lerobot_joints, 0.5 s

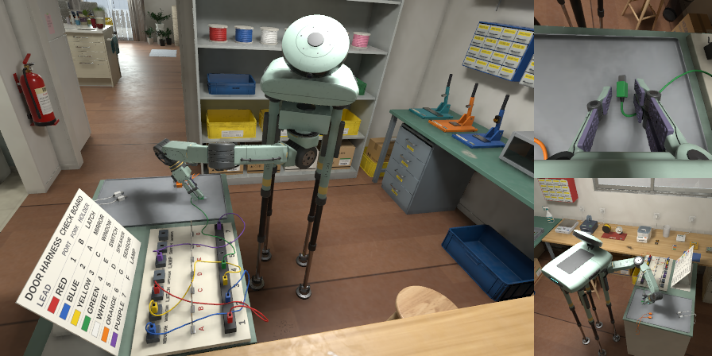R joints 45 102 110 85 58 104 130, 294 -432 35, 7 59 -81, 96 19 21, 36. Torso joints 614. Base. Camera 1381 -20 861, -84 -8 -54, -14 99 7
{"j1.pos": 45.4, "j2.pos": 102.3, "j3.pos": 109.9, "j4.pos": 84.8, "j5.pos": 57.9, "j6.pos": 103.8, "j7.pos": 130.3, "grip.pos": 30, "t1.pos": 613.7, "forward.pos": 0.0, "left.pos": 0.0, "turn_left.pos": 0.0}

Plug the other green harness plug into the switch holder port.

{"j1.pos": 45.6, "j2.pos": 101.8, "j3.pos": 110.2, "j4.pos": 84.5, "j5.pos": 58.4, "j6.pos": 103.5, "j7.pos": 130.4, "grip.pos": 0, "t1.pos": 613.7, "forward.pos": -0.1, "left.pos": -0.1, "turn_left.pos": 0.0}
